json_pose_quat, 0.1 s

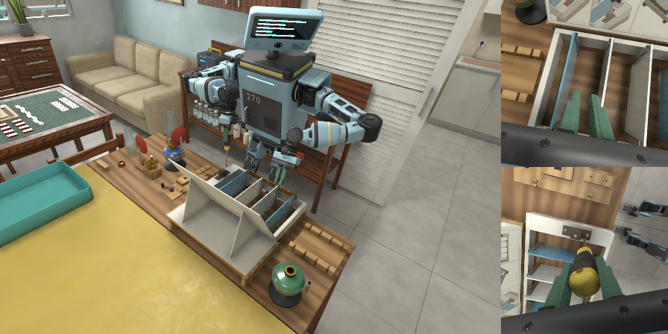R 425 59 289, 2 0 -100, -89 -45 -2, 32. L 420 362 192, 54 11 -84, 1 -99 -13, 13. Base. Camera 1250 805 942, -65 -47 -59, -63 78 7
{"right": {"position": [0.425, 0.059, 0.289], "rotation": [0.004, -0.852, 0.524, -0.008], "gripper": 0.032}, "left": {"position": [0.420, 0.362, 0.192], "rotation": [0.062, -0.958, 0.013, -0.279], "gripper": 0.013}, "base": [0.000, 0.000, 0.000]}

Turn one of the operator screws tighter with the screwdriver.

{"right": {"position": [0.446, 0.058, 0.303], "rotation": [0.000, -0.852, 0.524, -0.005], "gripper": 0.000}, "left": {"position": [0.418, 0.362, 0.188], "rotation": [0.062, -0.959, 0.013, -0.275]}}
